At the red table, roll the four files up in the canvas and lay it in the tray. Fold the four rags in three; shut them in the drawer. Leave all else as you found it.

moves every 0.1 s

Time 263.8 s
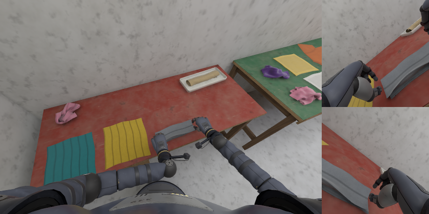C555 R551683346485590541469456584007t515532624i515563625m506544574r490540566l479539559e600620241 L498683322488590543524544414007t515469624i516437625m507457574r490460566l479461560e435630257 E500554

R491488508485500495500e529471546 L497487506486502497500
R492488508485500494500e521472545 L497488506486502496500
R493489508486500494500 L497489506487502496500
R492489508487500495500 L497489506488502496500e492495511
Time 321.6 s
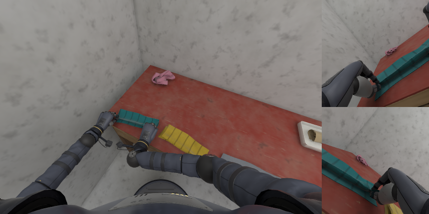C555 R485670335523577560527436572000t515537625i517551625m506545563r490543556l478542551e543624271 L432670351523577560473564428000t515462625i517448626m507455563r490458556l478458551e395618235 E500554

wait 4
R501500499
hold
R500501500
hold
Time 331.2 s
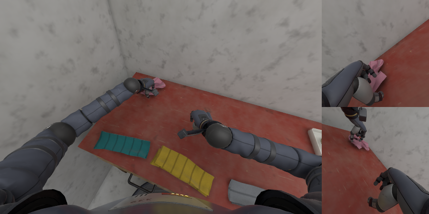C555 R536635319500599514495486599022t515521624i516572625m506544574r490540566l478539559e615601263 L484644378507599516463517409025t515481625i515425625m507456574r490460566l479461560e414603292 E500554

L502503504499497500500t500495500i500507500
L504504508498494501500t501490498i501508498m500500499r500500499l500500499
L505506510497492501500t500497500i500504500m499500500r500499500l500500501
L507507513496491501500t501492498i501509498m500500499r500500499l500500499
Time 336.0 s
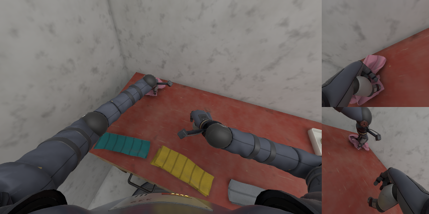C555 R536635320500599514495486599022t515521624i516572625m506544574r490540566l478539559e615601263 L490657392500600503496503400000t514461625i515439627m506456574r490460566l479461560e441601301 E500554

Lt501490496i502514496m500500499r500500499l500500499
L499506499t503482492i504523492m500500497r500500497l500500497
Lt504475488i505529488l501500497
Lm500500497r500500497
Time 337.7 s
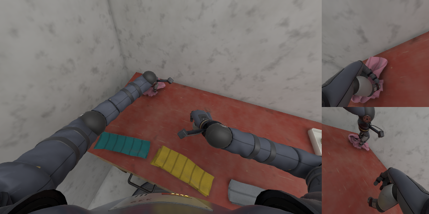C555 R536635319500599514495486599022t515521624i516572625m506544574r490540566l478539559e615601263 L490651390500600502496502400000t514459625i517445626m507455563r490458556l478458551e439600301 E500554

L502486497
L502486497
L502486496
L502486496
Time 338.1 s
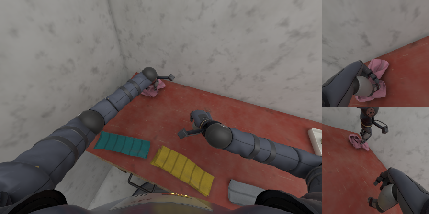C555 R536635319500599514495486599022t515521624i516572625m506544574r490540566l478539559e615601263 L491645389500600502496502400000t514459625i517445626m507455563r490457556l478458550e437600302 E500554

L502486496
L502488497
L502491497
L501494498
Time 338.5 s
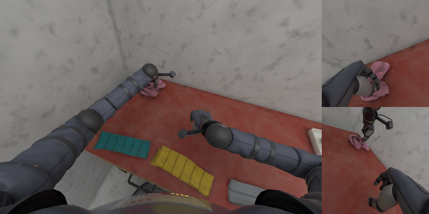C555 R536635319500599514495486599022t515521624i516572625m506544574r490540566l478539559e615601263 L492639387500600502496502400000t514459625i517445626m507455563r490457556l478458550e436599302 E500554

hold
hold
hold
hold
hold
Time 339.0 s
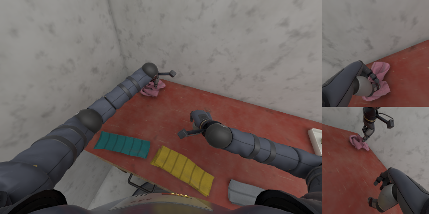C555 R536635319500599514495486599022t515521624i516572625m506544574r490540566l478539559e615601263 L492639387500600502496502400000t514459625i517445626m507455563r490457556l478458550e436599302 E500554

L502498498
L503493495
L504487492501501500500
L504483489
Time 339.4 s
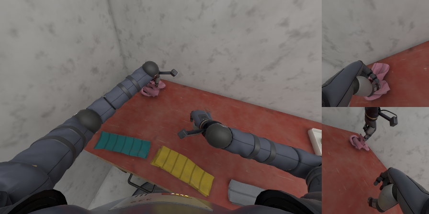C555 R536635319500599514495486599022t515521624i516572625m506544574r490540566l478539559e615601263 L493634385500600503495503400000t514459625i517445626m507455563r490457556l478458550e435599302 E500554

L505481487501502500500
L506479486501502500500e493496502
L507478485501502500500
L507477486501502500500
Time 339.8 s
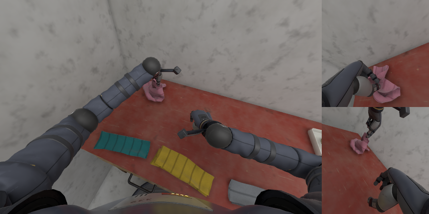C555 R536635319500599514495486599022t515521624i516572625m506544574r490540566l478539559e615601263 L496625379501600505492505400000t514459625i517445626m507455563r490457556l478458550e433598302 E500554

L506478486501502500500
L506478486
L507478486501501500500
L507477486501502500500
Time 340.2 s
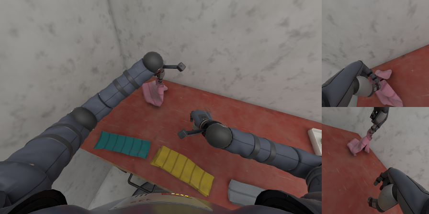C555 R536635319500599514495486599022t515521624i516572625m506544574r490540566l478539559e615601263 L499614372501600507490507401000t514459625i517445626m507455563r490457556l478458550e432597303 E500554

L506479487501502500500
L506482488501502500500
L504487491
L503491494
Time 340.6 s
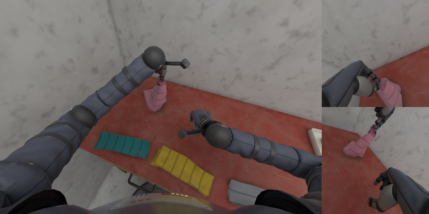C555 R536635320500599514495486599022t515521624i516572625m506544574r490540566l478539559e615601263 L501607368501600508488508401000t515459625i517445626m507455563r490457556l478458550e433595304 E500554

L502496497
hold
hold
hold
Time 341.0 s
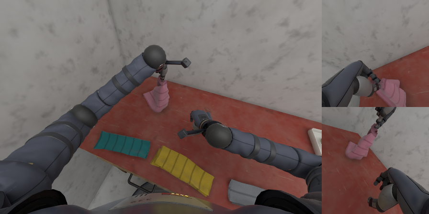C555 R536635319500599514495486599022t515521624i516572625m506544574r490540566l478539559e615601263 L501606368501600508488508401000t515459625i517445626m507455563r490457556l478458550e433595305 E500554

R500498500 L500498500
R500493500e500492500 L500493500e498491501
R500488500e500485499 L500487499e498484500
R500483499e500480499 L499483499e498480499
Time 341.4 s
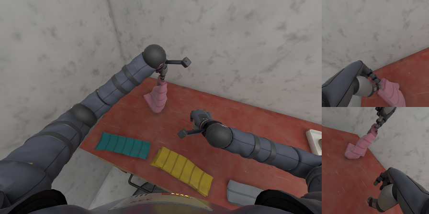C555 R536635319500599514495486599022t515521624i516572625m506544574r490540566l478539559e615602263 L501606367501600508488508401000t515459625i517445626m507455563r490457556l478458550e433595305 E500554

R500479499e500479500 L499479499e499479500
R500474500e500478502 L500474500e501477502
R500476500e500479502 L500476500e501478501
R500480500e500480500 L500480500e500480500
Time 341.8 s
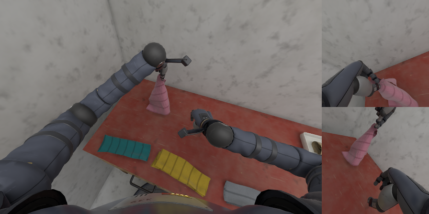C555 R536634319500599514495486599022t515521624i516572625m506544574r490540566l478539559e615602264 L501604367501600508488508401000t514459625i517445626m507455563r490457556l478458550e433594305 E500554

R500482500e500480500 L500482500e500480500
R499481500e500480500 L500481500e500480500
R500480499e500480500 L500480500e500479500
R500481500e500480500 L500481500e500480500
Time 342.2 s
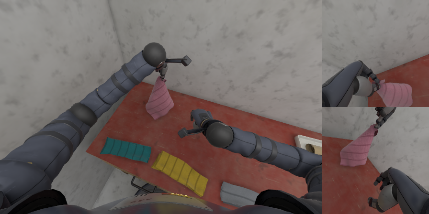C555 R537633319500599514495486599022t515521624i516572625m506544574r490540566l478539559e615602264 L501604367501600508488508401000t514459624i517445626m507455563r490457556l478458550e433594305 E500554

R500481500e500480500 L500481500e500480500
R500480500e500480500 L500480500e500480500
R500482500e500480500 L500481500e500480500
R500483499e500480499 L500482500e499481499
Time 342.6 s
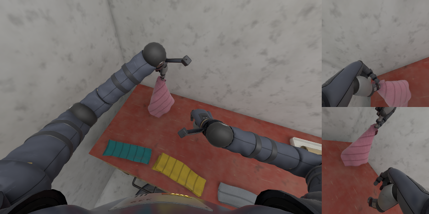C555 R536634320500599514495486599022t515521624i516572625m506544574r490540566l478539559e615602264 L501604367501600508488508401000t515459624i517445626m507455563r490457556l478458550e433594306 E500554

R500481500e500480500 L500481500e499480500
R500481500e500481500 L500482500e499481500
R500483500e500481500 L500483500e500482499
R500482500e500481500 L500482500e500481499
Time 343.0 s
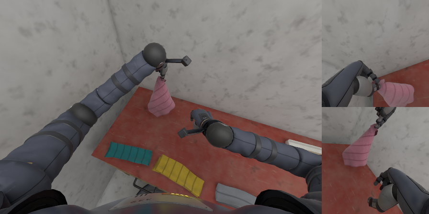C555 R536634319500599514495486599022t515521624i516572625m506544574r490540566l478539559e615602264 L501605368501600508488508401000t514459624i517445626m507455563r490457556l478458550e433594305 E500554

R500482500e500480500 L500481499e499481500
R499485499e500481499 L500485499e499482499
R500490499e500484498 L500490500e499486498
R500496500e500492498 L499496500
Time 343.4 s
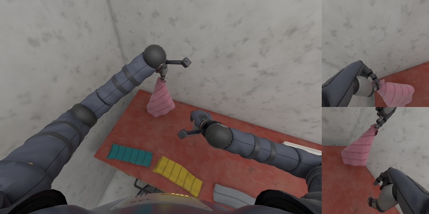C555 R536636319500599514495486599022t515521624i516572625m506544574r490540566l478539559e615601263 L502606368501600508488508401000t515459624i517445626m507455563r490457556l478458550e433594305 E500554

hold
L500501500
hold
hold
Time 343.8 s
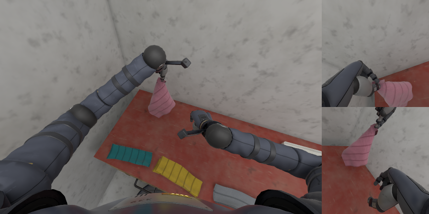C555 R536636319500599514495486599022t515521624i516572625m506544574r490540566l478539559e615601263 L501606367501600508488508401000t515459624i517445626m507455563r490457556l478458550e433594305 E500554

hold
hold
hold
hold
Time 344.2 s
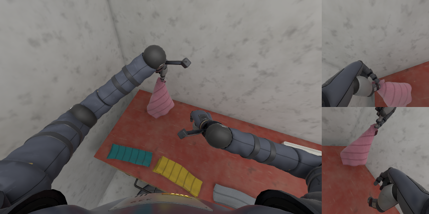C555 R536636319500599514495486599022t515521624i516572625m506544574r490540566l478539559e615601263 L501606367501600508488508401000t515459624i517445626m507455563r490457556l478458550e433594305 E500554

hold
hold
hold
hold
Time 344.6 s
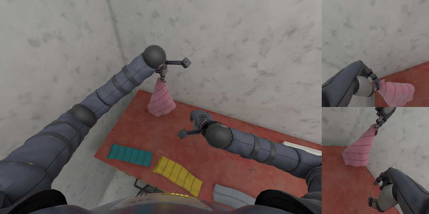C555 R536636319500599514495486599022t515521624i516572625m506544574r490540566l478539559e615601263 L501606367501600508488508401000t514459624i517445626m507455563r490457556l478458550e433594305 E500554

hold
hold
hold
hold
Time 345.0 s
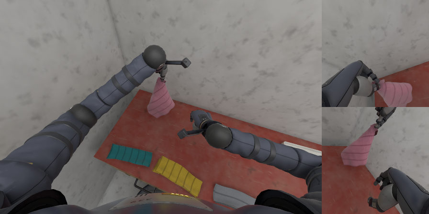C555 R536636319500599514495486599022t515521624i516572625m506544574r490540566l478539559e615601263 L501606367501600508488508401000t515459624i517445626m507455563r490457556l478458550e433594305 E500554

hold
hold
hold
hold
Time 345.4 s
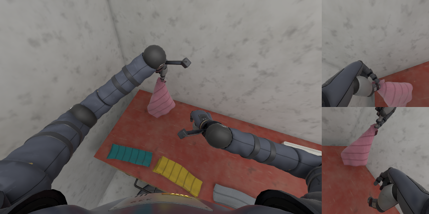C555 R536636319500599514495486599022t515521624i516572625m506544574r490540566l478539559e615601263 L501606367501600508488508401000t514459624i517445626m507455563r490457556l478458550e433594305 E500554

hold
hold
hold
hold
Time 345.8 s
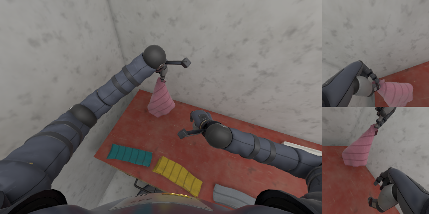C555 R536636319500599514495486599022t515521624i516572625m506544574r490540566l478539559e615601263 L501606367501600508488508401000t515459624i517445626m507455563r490457556l478458550e433594305 E500554

hold
hold
hold
hold
hold
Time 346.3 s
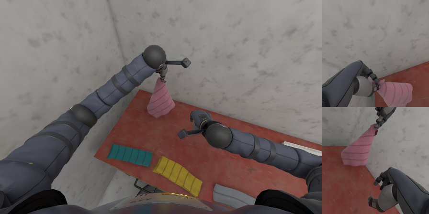C555 R536636319500599514495486599022t515521624i516572625m506544574r490540566l478539559e615601263 L501606367501600508488508401000t515459624i517445626m507455563r490457556l478458550e433594305 E500554

hold
hold
hold
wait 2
B500500498
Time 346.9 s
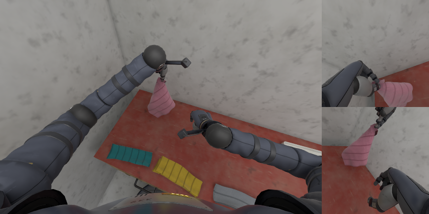C555 R536636319500599514495486599022t515521624i516572625m506544574r490540566l478539559e615601263 L501606367501600508488508401000t515459624i517445626m507455563r490457556l478458550e433594305 E500554

B500500487
B500500470
L502501500 B500500453
R503501499 L504500499 B500500442
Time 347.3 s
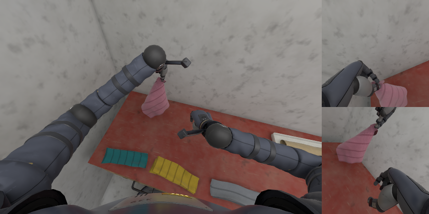C555 R537635319500599514495486599022t515521624i516572625m506544574r490540566l478539559e614601266 L502606367501600508488508401000t515459625i517445626m507455563r490457556l478458550e432594303 E500554

L504500499500501501500 B500500437
B500500440
B500500448
B500500461
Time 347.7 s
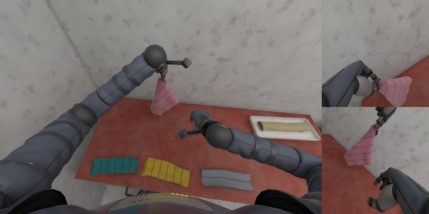C555 R536636319500599514495486599022t515521624i516572625m506544574r490540566l478539559e614601265 L502606367500600508487508401000t515459625i517445626m507455563r490457556l478458550e431594304 E500554

L497501500 B500500479
L497501500
R498501501
hold
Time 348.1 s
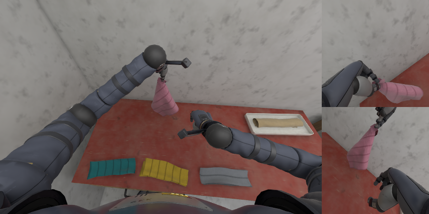C555 R536636319500599514495486599022t515521624i516572625m506544574r490540566l478539559e615601263 L502606367500600508487508401000t515459625i517445626m507455563r490457556l478458550e433594305 E500554

L499501500
hold
hold
hold
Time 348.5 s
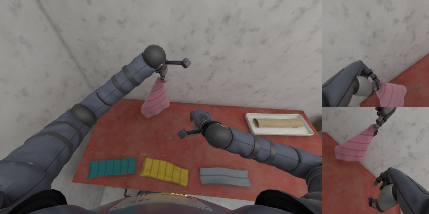C555 R536636320500599514495486599022t515521624i516572625m506544574r490540566l478539559e615601263 L501606367500600508487508401000t515459625i517445626m507455563r490457556l478458550e433594305 E500554

hold
hold
L499501499500502500500
L498501497500504500500
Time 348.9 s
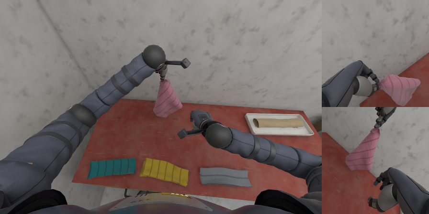C555 R536636320500599514495486599022t515521624i516572625m506544574r490540566l478539559e615601263 L501606367501600508485508401000t515459625i517445626m507455563r490457556l478458550e432594305 E500554

L496502496501506499500
L494502495501508498500
L493502493501510499500
L492502492502512499500
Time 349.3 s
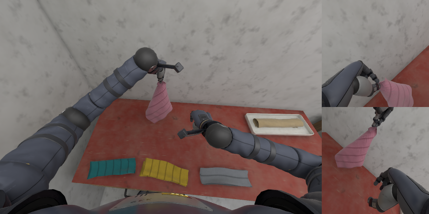C555 R536636320500599514495486599022t515521624i516572625m506544574r490540566l478539559e615601263 L499607365503600509472510404000t515459625i517445626m507455563r490457556l478458550e427596303 E500554

L492503492502513498500
L492503492501513498500
L492503492501513498500
L492502492502513498500
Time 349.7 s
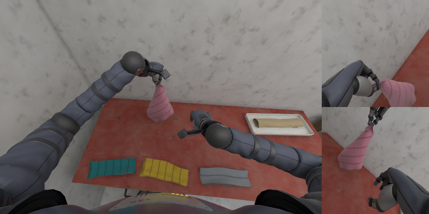C555 R536636320500599514495486599022t515521624i516572625m506544574r490540566l478539559e615601263 L495608361508599511454513412000t515459625i517445626m507455563r490457556l478458550e418598299 E500554

L491502492502513498500
L491503492501513499500
L492503492501513499500
L492503492501513498500
